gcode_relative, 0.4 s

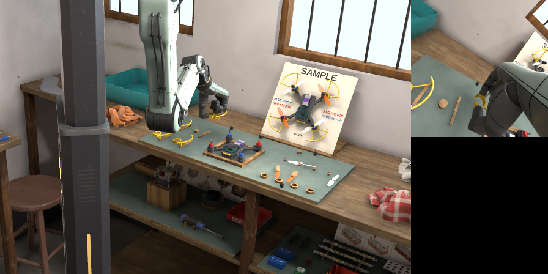R 386 455 93, 3 2 -100, 87 49 3, 14, tips 22 33 129, 23 79 130, 8 53 79, -13 49 70. Base. Camera -202 -1378 838, 27 88 -40, 96 -27 6

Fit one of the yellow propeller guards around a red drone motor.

G91 G1 X58.0 Y-72.9 Z1.4 A-0.1 B0.2 C15.2 S0.0
M100 (thumb) 0.1 0.9 -0.5
M100 (middle) 0.0 1.0 -1.1
M100 (ring) 0.0 2.5 -1.7
